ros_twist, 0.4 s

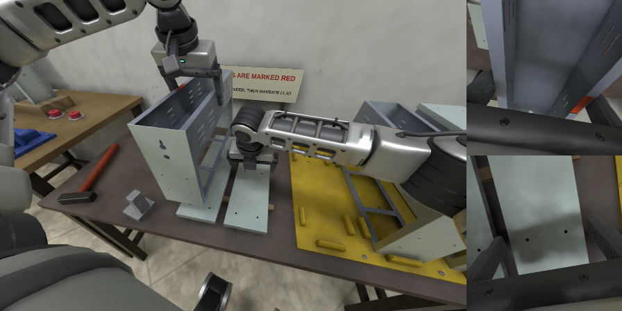R 457 112 61, 35 -1 -94, 20 -98 9, 110. L 439 266 266, 34 7 -94, -21 98 0, 100. Base. Camera 117 34 421, 68 29 -67, 40 -92 0

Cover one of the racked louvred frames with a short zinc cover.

right_twist: {linear: {x: 0.000, y: -0.013, z: -0.025}, angular: {x: 0.02, y: -0.01, z: -0.02}}
right_gripper: {position: 0.110}
left_twist: {linear: {x: -0.063, y: 0.002, z: 0.001}, angular: {x: 0.00, y: 0.00, z: 0.00}}
left_gripper: {position: 0.090}
cmd_vel: {linear: {x: 0.000, y: 0.000}, angular: {z: 0.000}}
